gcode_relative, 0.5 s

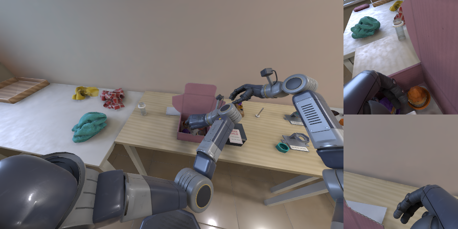R 664 -134 214, -8 57 -82, 99 13 0, 26, tips 15 26 124, 23 67 125, 6 67 125, -10 40 66, -21 39 59. L 566 33 72, 35 7 -93, 14 -99 -3, 26, tips 15 -27 124, 24 -67 125, 7 -67 125, -10 -40 65, -21 -38 58. Base. Camera 112 23 578, 68 22 -70, 31 -95 0

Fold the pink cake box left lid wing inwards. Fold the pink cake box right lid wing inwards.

T1 G91 G1 X-0.1 Y0.3 Z0.1 A0.0 B0.0 C0.0 S25.9
T2 G91 G1 X2.0 Y44.2 Z39.3 A-2.1 B-2.3 C-16.0 S26.1
T2 M100 (little) -0.7 -1.0 2.1
